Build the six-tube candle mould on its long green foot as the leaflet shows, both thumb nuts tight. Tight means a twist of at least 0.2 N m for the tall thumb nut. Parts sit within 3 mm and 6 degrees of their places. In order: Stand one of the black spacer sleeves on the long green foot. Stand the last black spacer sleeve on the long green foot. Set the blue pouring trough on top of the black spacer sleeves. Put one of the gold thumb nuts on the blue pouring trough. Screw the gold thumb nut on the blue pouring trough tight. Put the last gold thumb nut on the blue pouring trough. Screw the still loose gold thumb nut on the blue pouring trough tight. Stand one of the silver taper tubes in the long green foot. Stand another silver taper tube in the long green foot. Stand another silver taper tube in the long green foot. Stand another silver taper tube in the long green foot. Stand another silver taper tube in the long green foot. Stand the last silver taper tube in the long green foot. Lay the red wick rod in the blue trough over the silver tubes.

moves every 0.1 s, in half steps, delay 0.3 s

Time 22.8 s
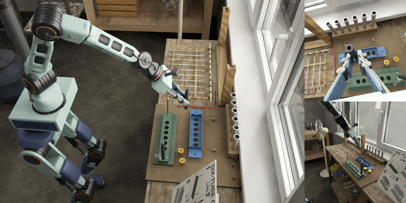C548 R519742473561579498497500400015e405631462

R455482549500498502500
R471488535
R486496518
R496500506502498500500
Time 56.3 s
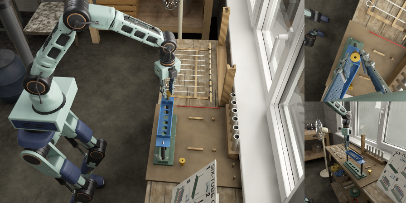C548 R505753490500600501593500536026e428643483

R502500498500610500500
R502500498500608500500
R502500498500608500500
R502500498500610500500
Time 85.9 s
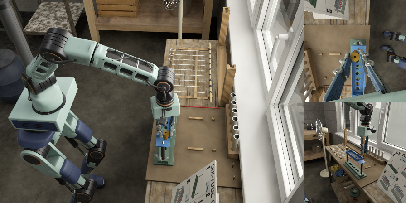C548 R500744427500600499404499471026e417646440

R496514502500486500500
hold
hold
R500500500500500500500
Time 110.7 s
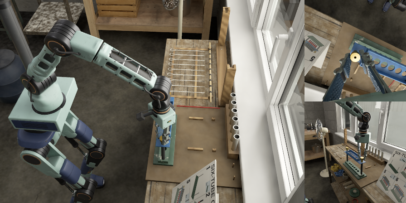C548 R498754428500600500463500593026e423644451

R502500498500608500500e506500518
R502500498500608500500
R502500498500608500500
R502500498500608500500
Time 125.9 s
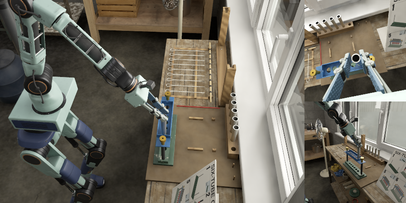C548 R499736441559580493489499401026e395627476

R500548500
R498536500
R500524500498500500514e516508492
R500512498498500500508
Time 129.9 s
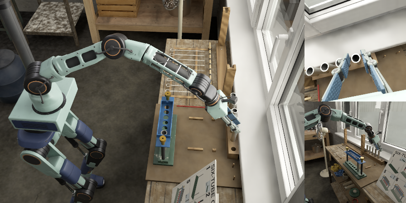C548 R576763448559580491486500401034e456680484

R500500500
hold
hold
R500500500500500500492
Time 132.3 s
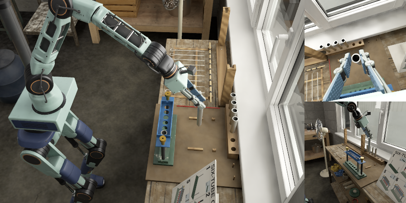C548 R530721447561579492488499401026e410633488

R410496500
R420506500
R446516499500498502500
R474522498
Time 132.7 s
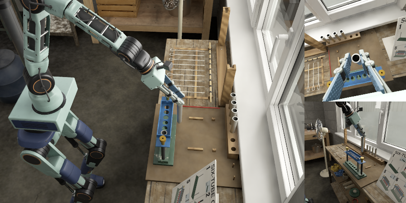C548 R509716447560580492489499401026e390625482

R492516498
hold
hold
R500500500
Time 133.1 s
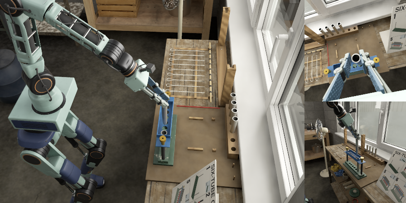C548 R499720447560580493489499401026e383624477

R500504500
R500518504
R502534506
R502552504498502500500
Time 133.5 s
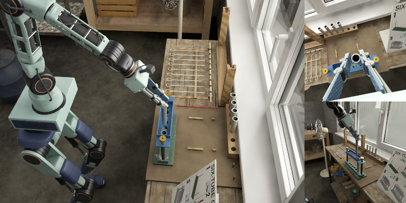C548 R499720447559580493489499401026e383624477

R500564502
R500572500
R500574498
R500572498
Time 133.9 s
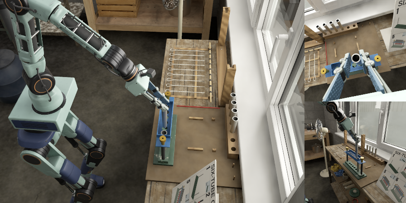C548 R500729448559580492489499401026e390625481

R498572500
R496566500
R498554500
R498540500
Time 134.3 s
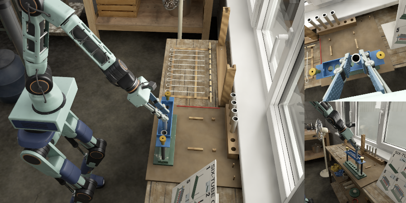C548 R500745448559580492489499401026e401628479

R500528500498500500515e524512506
R500514498498500500508
R500504498
hold
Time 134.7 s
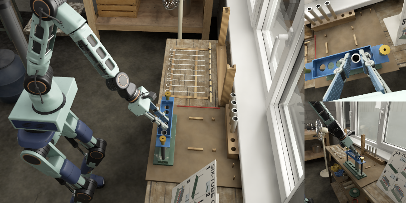C548 R499756448560580493489499401026e409631479

hold
hold
R500478502
R502458502
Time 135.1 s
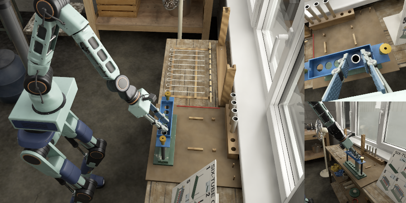C548 R499757448560580492489498401034e410632479

R514450502e466486491
R528452503502500500500e484494512
R544462507
R568484513
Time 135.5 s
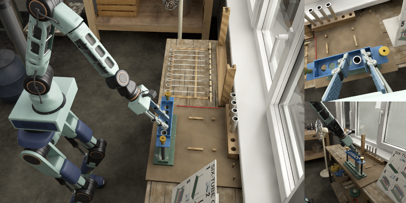C548 R501750448560580492489498401034e403629477

R590506516500500500500
R600516518
R600514518500498498500
R598514518
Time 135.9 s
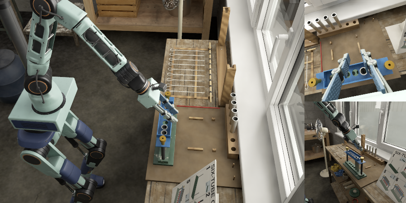C548 R518746451559580493489499401034e411633483

R602514518
R600516518
R598514518502498498500
R600514518
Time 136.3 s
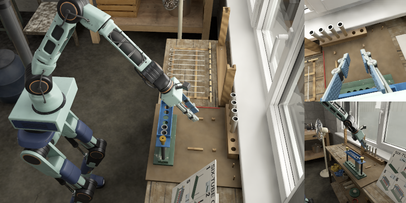C548 R537749455559581493490499400034e428644490

R598514514
R592514516
R578510513500500496500
R558508509
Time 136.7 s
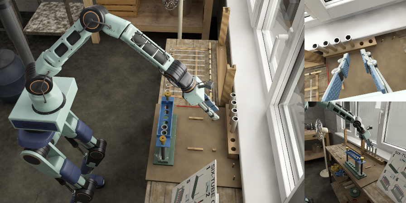C548 R558753459559581494491499400034e443660494

R538506507
R520502502
hold
hold
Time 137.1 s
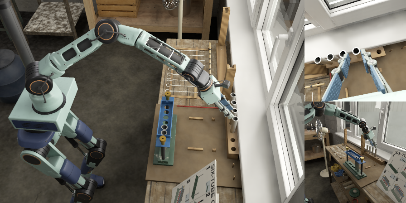C548 R571755462559580494491499400034e451672494

hold
R510518496500498500500
R520534492
R526538492500498500500
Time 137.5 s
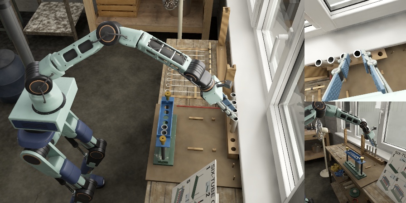C548 R572755461560580494491499400034e451673494

R522530496
R512516498
hold
hold
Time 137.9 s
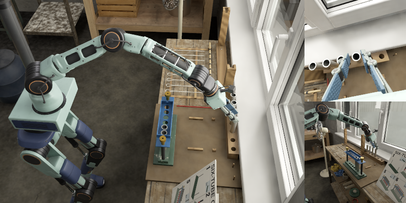C548 R577762460559580495492499400034e455680491

R500500500500500500485
hold
hold
hold
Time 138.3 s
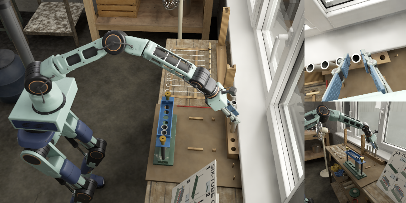C548 R577763460560580495492499400033e455681491

hold
R500500500500500500492
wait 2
R500478500
R500456500
R498430500
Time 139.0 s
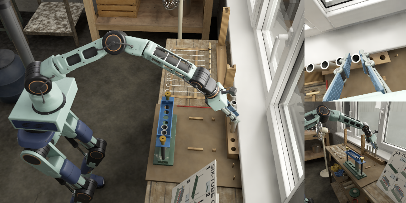C548 R577763460560580495492499400026e456681491

R496418500
R482410500
R462416499
R438430495
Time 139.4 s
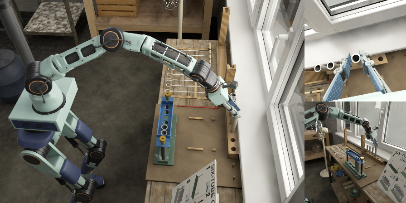C548 R577749460560580495492499400026e453675491

R418452494500502500500
R408466496
R404468496e428426517
R406466494
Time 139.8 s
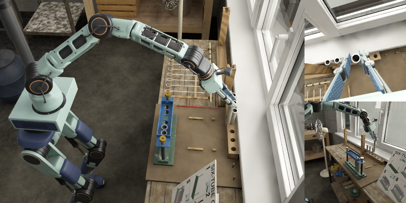C548 R565734459561579495492500400026e442659494

R408462494
R408462494500502504500
R410462494
R408466494500502502500
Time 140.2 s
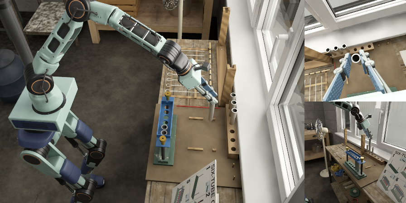C548 R544726458561579495492499400026e425642496

R406468492
R404476492
R404486494500502502500
R408498496
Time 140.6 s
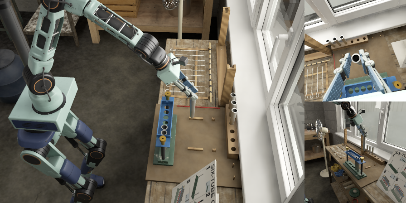C548 R523718456561579494490499400026e405631493

R420506496
R448518495500500504500
R474524496
R490516500500502502500
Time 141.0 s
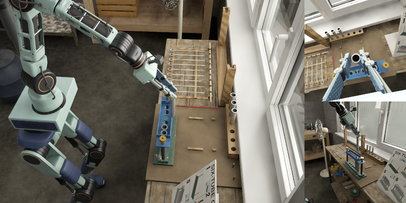C548 R504716455561579493490499401026e384624481

hold
hold
hold
R504516504
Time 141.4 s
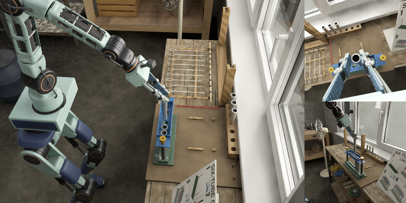C548 R500720455560580493489500401026e382624478

R504536506
R504554506498500500500
R502564502
R500572498
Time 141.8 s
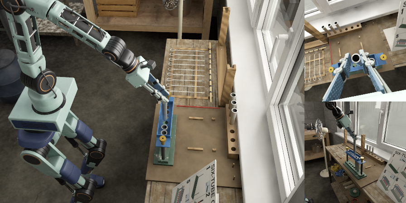C548 R500723455560580493489500401026e385625482

R500572498
R498564498
R498556498
R498552500
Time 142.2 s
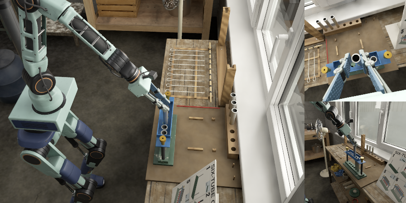C548 R501739456559580493489499401026e395627485

R498552500
R498550500498500500500
R500536500
R502522500498500500514
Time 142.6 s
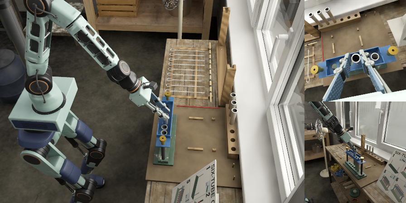C548 R501751456560580493489500401026e404629482

R500510498500500500508
hold
hold
hold
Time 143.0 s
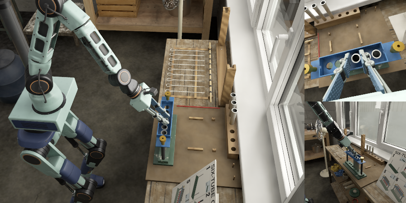C548 R501757456560580493489499401032e410632485

hold
R500478502
R502458502
R514450502e464486481
R528456505e482494504
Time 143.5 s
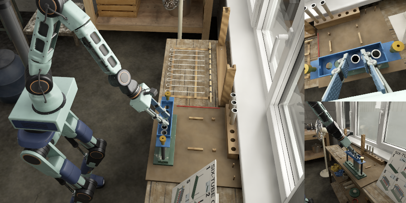C548 R501757456560580493489499401034e408631484

R536462511500498500500e498500522
R558480513e531514529
R582502518500498500500e565530533
R600516522500498500500e579540534
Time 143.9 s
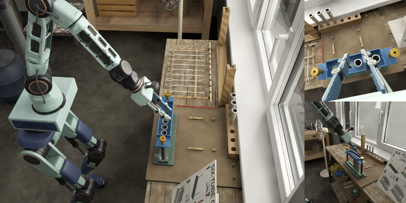C548 R505746457560580493489499401034e403629484

R600516524500496498500e577546535
R598514524500496498500e573550533
R601512526500496498500
R602514524
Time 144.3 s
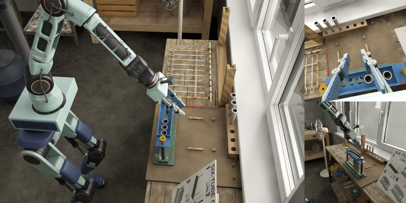C548 R523747461559580494491499400034e419638492

R600514524502498498500
R600516524502496498500
R600514522500496496500
R594514520500496496500
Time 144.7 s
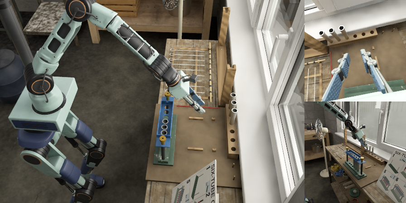C548 R544750466559580495494499400034e434651499

R584512518
R564510515502498498500
R546506511
R524502504
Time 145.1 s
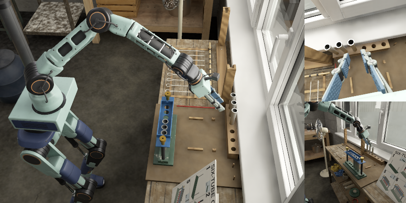C548 R565754471559580497496499400034e447668501

hold
hold
hold
R512516494500500498500
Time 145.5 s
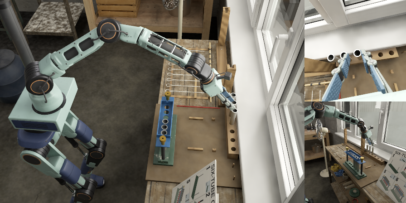C548 R574755473559580498497499400034e451674500

R524532490
R526540492500498500500
R522530498
R512516498
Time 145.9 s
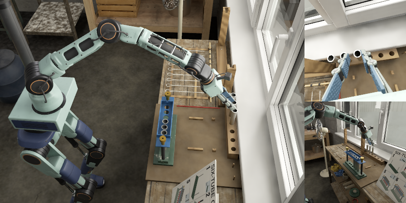C548 R575757472560580498497499400034e453677498

R504506500
hold
R500500500500500498485
R500500500
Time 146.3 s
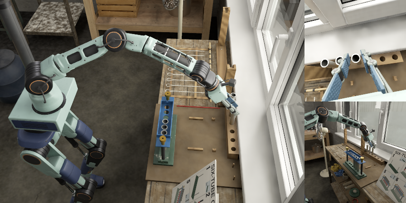C548 R579763471560580498498499400034e455682496

hold
hold
hold
R500500500500500500492
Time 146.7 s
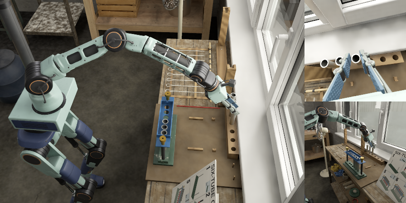C548 R579763471561579498498499400026e455682496

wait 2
R500478500
R500454500
R498430500
R496418500
R482410498
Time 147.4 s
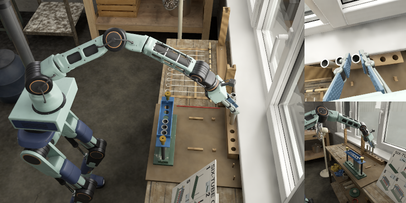C548 R579760471561579498498499400026e454680496

R462414497500502502500
R436434493
R416454492500504500500e437420529
R408466490
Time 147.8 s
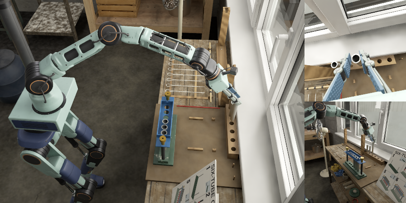C548 R576742471561579498498499400026e449669497

R406468490500504502500
R406466488
R408464488500502504500
R408462488500504504500
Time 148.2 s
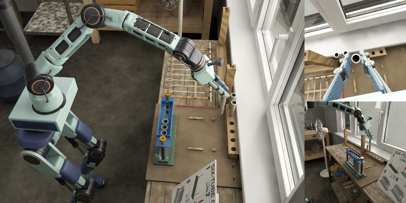C548 R558731469562579497496499400026e433651502

R408462490
R406464490498504502500
R404470488
R404478488500504502500
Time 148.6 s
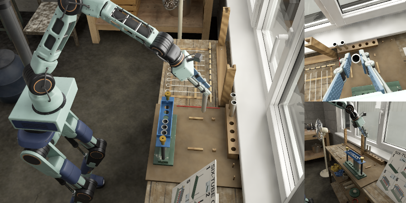C548 R538723467561579496493500400026e415638500

R406486488
R422496489500502502500
R442504493500502502500
R454506495
